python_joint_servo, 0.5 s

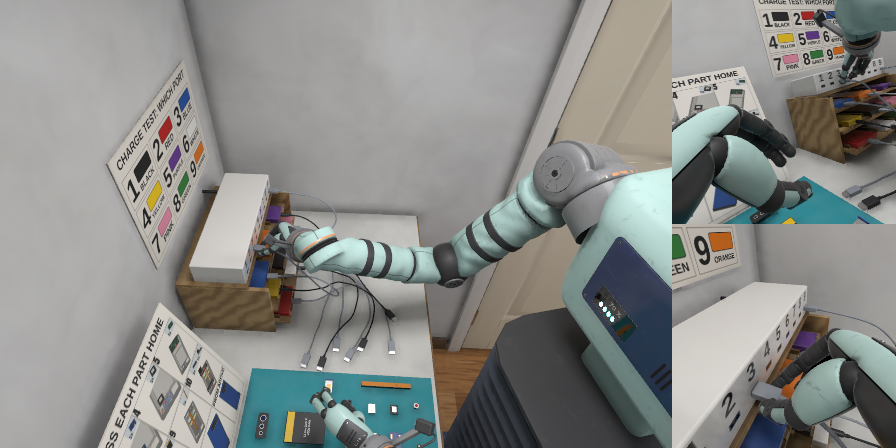R joints 24 14 7 96 -3 -103 145, 543 -434 190, 69 -19 -69, -27 -96 0, 5, tips 13 26 105, 13 51 106, 5 37 62. L joints 44 28 -66 92 12 -14 80, 449 -98 142, 3 -72 -69, -78 42 -47, 26, tips 13 -20 104, 18 -58 105, 4 -58 105. Torso joints 323. Base. Camera 509 192 875, -14 -69 -71, -98 19 0
right.servo_j([0.416, 0.238, 0.123, 1.671, -0.060, -1.792, 2.527])
right.gripper.move(0.005)
right.move_thumb(0.013, 0.026, 0.105)
right.move_index(0.013, 0.051, 0.106)
right.move_middle(0.005, 0.037, 0.062)
left.servo_j([0.771, 0.485, -1.158, 1.598, 0.207, -0.238, 1.393])
left.gripper.move(0.026)
left.move_thumb(0.013, -0.020, 0.104)
left.move_index(0.018, -0.058, 0.105)
left.move_middle(0.004, -0.058, 0.105)
torso.move(0.323)
base.move(0.000, 0.000, 0.000)

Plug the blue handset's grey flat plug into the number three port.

right.servo_j([0.416, 0.237, 0.122, 1.671, -0.062, -1.791, 2.528])
right.gripper.move(0.000)
right.move_thumb(0.014, 0.040, 0.100)
right.move_index(0.015, 0.037, 0.101)
right.move_middle(0.005, 0.037, 0.057)
left.move_index(0.018, -0.059, 0.105)
base.move(0.000, 0.000, 0.001)
